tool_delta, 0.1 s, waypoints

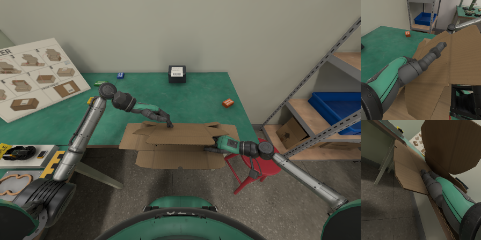R 157 562 250, -39 90 18, -82 -43 39, 29, tips 55 104 74, 27 143 97, 4 153 102, -18 145 98, -40 123 85. L -88 409 269, 29 82 -50, -81 -7 -59, 29, tips 111 -56 59, 26 -103 125, 4 -97 126, -12 -107 121, -29 -103 103. Base. Head 0 46. Camera 1309, 0 79 62, 100 0 0

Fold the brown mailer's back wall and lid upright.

R503486515510502501485t501500500i500489510m498479518r501488511l500500500 L494519462505530487507i500500500m497486498r500500500l501498499 B501500500 E501500
